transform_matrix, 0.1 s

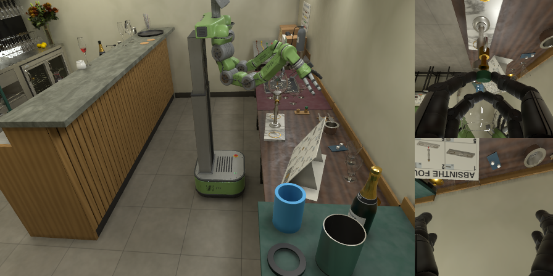R 619 -507 436, 68 -18 -71, 26 97 0, 126, tips 19 -87 139, 18 87 139, -18 87 138, -18 -87 138. L 455 -93 337, 0 -74 -68, 100 -1 1, 18, tips 18 16 146, 18 -18 146, -18 -5 146, -18 5 146. Base. Camera 211 -1961 1022, -13 84 -53, 99 11 -7
right matrix: -0.683 0.258 0.683 0.619 0.184 0.966 -0.180 -0.507 -0.706 0.002 -0.708 0.436; gripper: 0.126; thumb: 0.019 -0.087 0.139; index: 0.018 0.087 0.139; middle: -0.018 0.087 0.138; ring: -0.018 -0.087 0.138
left matrix: 0.019 1.000 0.001 0.455 0.677 -0.012 -0.736 -0.093 -0.735 0.015 -0.677 0.337; gripper: 0.018; thumb: 0.018 0.016 0.146; index: 0.018 -0.018 0.146; middle: -0.018 -0.005 0.146; ring: -0.018 0.005 0.146
base: 0.000 0.000 0.000

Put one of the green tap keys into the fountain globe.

right matrix: -0.683 0.258 0.683 0.619 0.184 0.966 -0.181 -0.507 -0.706 0.002 -0.708 0.436; thumb: 0.019 -0.088 0.138; index: 0.018 0.087 0.138
left matrix: 0.019 1.000 0.002 0.455 0.677 -0.012 -0.736 -0.096 -0.735 0.015 -0.677 0.337; gripper: 0.003; thumb: 0.018 0.005 0.142; index: 0.018 -0.002 0.140; middle: -0.018 0.009 0.138; ring: -0.018 -0.009 0.138
